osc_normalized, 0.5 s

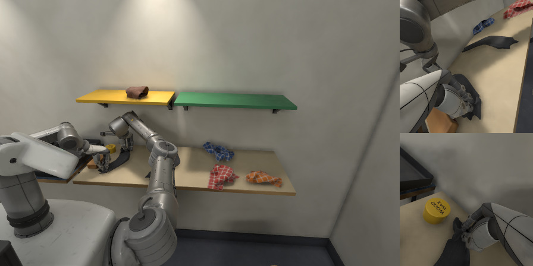R 787 119 16, 4 0 -100, 99 13 4, 0, tips 19 52 130, 27 61 135, 5 59 134, -11 56 131. L 600 159 18, 3 -2 -100, -82 58 -4, 0, tips 17 -42 135, 26 -54 136, 6 -54 135, -12 -52 132. Base. Camera -238 -360 622, 91 4 -42, 5 -100 2

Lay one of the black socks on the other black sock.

[-0.093, -0.029, 0.159, 0.019, -0.153, -0.099, 1.00, 0.000, 0.000, 0.000, -0.004, -0.009, -0.004, 0.005, -0.008, 0.002, 0.000, 0.000, 0.000, -0.094, -0.020, 0.181, -0.156, -0.215, -0.001, 1.00, 0.000, 0.000, 0.000, 0.000, 0.000, 0.000, 0.000, 0.000, 0.000, 0.000, 0.000, 0.000, 0.000, 0.000, 0.000]
